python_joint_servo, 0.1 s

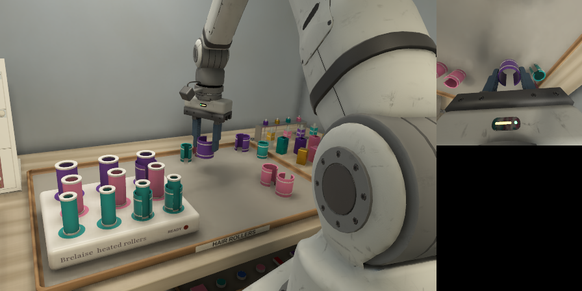R joints 24 40 96 0 43 -135, 583 -235 82, 1 -1 -100, 93 36 1, 44. Torso joints 512. Camera -19 276 376, 69 -63 -35, -66 -75 7
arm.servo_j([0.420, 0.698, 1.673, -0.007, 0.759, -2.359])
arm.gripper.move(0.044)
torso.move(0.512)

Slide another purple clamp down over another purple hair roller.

arm.servo_j([0.360, 0.608, 1.725, -0.010, 0.799, -2.061])
arm.gripper.move(0.036)
